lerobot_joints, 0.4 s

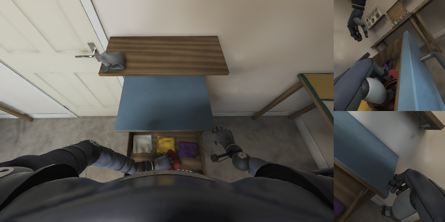R joints -17 59 -47 113 -45 -40 99, 328 -276 882, 25 2 -97, 96 9 25, 36, tips 15 21 125, 21 73 125, 4 72 125, -13 73 122, -28 75 109. L joints 26 15 -128 56 -110 -41 156, 198 -26 715, 12 -46 -88, -22 85 -47, 8, tips 18 -31 126, 23 -55 127, 4 -54 126, -13 -49 122, -27 -49 109. Torso joints 909. Base. Head 0 62. Camera 114 0 1601, 47 0 -88, 0 -100 0
{"right_j1.pos": -17.3, "right_j2.pos": 59.1, "right_j3.pos": -47.2, "right_j4.pos": 112.5, "right_j5.pos": -44.6, "right_j6.pos": -39.6, "right_j7.pos": 98.9, "right_grip.pos": 38, "right_thumb_x.pos": 15.0, "right_thumb_y.pos": 21.2, "right_thumb_z.pos": 124.7, "right_index_x.pos": 21.1, "right_index_y.pos": 72.6, "right_index_z.pos": 125.5, "right_middle_x.pos": 3.8, "right_middle_y.pos": 72.5, "right_middle_z.pos": 125.4, "right_ring_x.pos": -12.7, "right_ring_y.pos": 72.5, "right_ring_z.pos": 121.8, "right_little_x.pos": -27.6, "right_little_y.pos": 74.8, "right_little_z.pos": 108.7, "left_j1.pos": 26.2, "left_j2.pos": 14.7, "left_j3.pos": -128.5, "left_j4.pos": 55.9, "left_j5.pos": -109.8, "left_j6.pos": -41.0, "left_j7.pos": 156.1, "left_grip.pos": 9, "left_thumb_x.pos": 18.5, "left_thumb_y.pos": -31.2, "left_thumb_z.pos": 125.7, "left_index_x.pos": 22.7, "left_index_y.pos": -55.3, "left_index_z.pos": 127.1, "left_middle_x.pos": 4.3, "left_middle_y.pos": -53.7, "left_middle_z.pos": 126.0, "left_ring_x.pos": -12.5, "left_ring_y.pos": -49.3, "left_ring_z.pos": 121.7, "left_little_x.pos": -27.4, "left_little_y.pos": -49.1, "left_little_z.pos": 109.1, "t1.pos": 908.9, "forward.pos": 0.0, "left.pos": 0.0, "turn_left.pos": 0.0, "pan.pos": -0.1, "tilt.pos": 61.9}

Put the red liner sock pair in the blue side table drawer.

{"right_j1.pos": -17.3, "right_j2.pos": 59.1, "right_j3.pos": -47.2, "right_j4.pos": 112.5, "right_j5.pos": -44.6, "right_j6.pos": -39.7, "right_j7.pos": 98.8, "right_grip.pos": 38, "right_thumb_x.pos": 15.0, "right_thumb_y.pos": 20.9, "right_thumb_z.pos": 124.4, "right_index_x.pos": 20.5, "right_index_y.pos": 72.9, "right_index_z.pos": 125.8, "right_middle_x.pos": 3.8, "right_middle_y.pos": 72.5, "right_middle_z.pos": 125.3, "right_ring_x.pos": -13.3, "right_ring_y.pos": 72.3, "right_ring_z.pos": 121.7, "right_little_x.pos": -27.9, "right_little_y.pos": 74.6, "right_little_z.pos": 109.0, "left_j1.pos": 26.4, "left_j2.pos": 15.0, "left_j3.pos": -128.5, "left_j4.pos": 56.3, "left_j5.pos": -109.8, "left_j6.pos": -41.0, "left_j7.pos": 156.1, "left_grip.pos": 2, "left_thumb_x.pos": 15.5, "left_thumb_y.pos": -32.2, "left_thumb_z.pos": 123.7, "left_index_x.pos": 21.2, "left_index_y.pos": -61.7, "left_index_z.pos": 127.1, "left_middle_x.pos": 4.2, "left_middle_y.pos": -62.2, "left_middle_z.pos": 126.0, "left_ring_x.pos": -13.6, "left_ring_y.pos": -64.8, "left_ring_z.pos": 123.1, "left_little_x.pos": -30.4, "left_little_y.pos": -63.2, "left_little_z.pos": 111.1, "t1.pos": 908.9, "forward.pos": 0.1, "left.pos": 0.0, "turn_left.pos": 0.0, "pan.pos": -0.1, "tilt.pos": 61.9}
